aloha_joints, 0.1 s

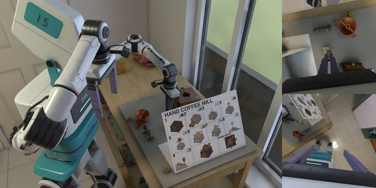R joints 133 23 -74 93 -45 115 -94, 294 -83 484, 0 0 -100, 0 -100 0, 128. L joints 103 63 -108 105 94 -81 -100, 443 325 127, 0 -1 -100, -62 78 -1, 9. Torso joints 375. Base. Camera 615 -675 1001, -25 76 -60, 96 28 -4
[1.792, 1.098, -1.894, 1.838, 1.641, -1.417, -1.749, 0.07, 2.314, 0.409, -1.295, 1.622, -0.778, 2.011, -1.640, 1.00, 0.375, 0.000, 0.000, 0.000]

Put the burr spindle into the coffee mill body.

[1.839, 1.207, -1.863, 1.831, 1.658, -1.502, -1.887, 0.05, 2.314, 0.409, -1.295, 1.623, -0.778, 2.011, -1.640, 1.00, 0.375, 0.000, 0.000, 0.000]
